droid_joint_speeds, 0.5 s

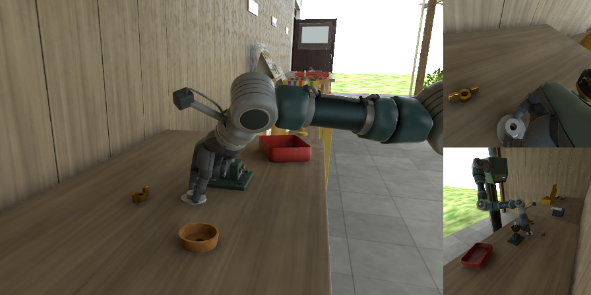R joints 24 15 -36 86 -10 -77 90, 609 -102 17, 24 20 -95, 67 -75 1, 16, tips 15 26 125, 15 69 126, 6 45 63, -10 42 56, -22 41 51. Torso joints 826. Camera 275 410 269, 46 -85 -26, -88 -48 1

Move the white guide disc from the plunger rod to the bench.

[0.00, 0.00, 0.00, -0.01, 0.00, 0.00, 0.00, 0.78, -0.001, -0.041, 0.008, -0.003, 0.037, 0.009, 0.000, -0.005, 0.017, 0.001, -0.002, 0.012, 0.001, -0.003, 0.010, 0.000]
